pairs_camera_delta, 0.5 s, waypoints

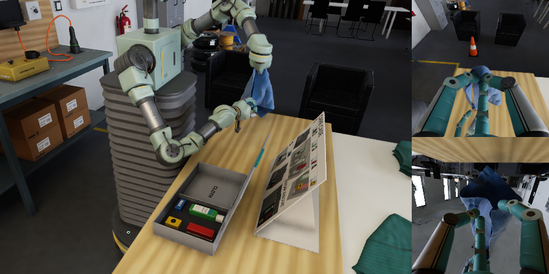R 222 -143 1379, 63 -25 74, -64 -70 31, 27, tips 0 -10 147, 39 22 147, -9 5 147. L 251 -329 1336, 19 -3 98, 91 -37 -19, 0, tips 0 8 147, 6 -6 145, -7 3 145. Base. Camera 737, 4 -86 -51

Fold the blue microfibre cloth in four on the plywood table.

R: position x=+21 y=-13 z=+23 rotation rx=+0.2 ry=-0.6 rz=-0.4 grip=+1 thumb thumb_x=+0 thumb_y=+0 thumb_z=-1 index index_x=-1 index_y=+0 index_z=+0 middle middle_x=+0 middle_y=+0 middle_z=+0 | L: position x=-1 y=+0 z=+0 grip=+40 thumb thumb_x=+0 thumb_y=-31 thumb_z=-23 index index_x=-32 index_y=+21 index_z=-30 middle middle_x=+35 middle_y=+12 middle_z=-31 | base forward=+0 left=+0 turn_left=+0.0
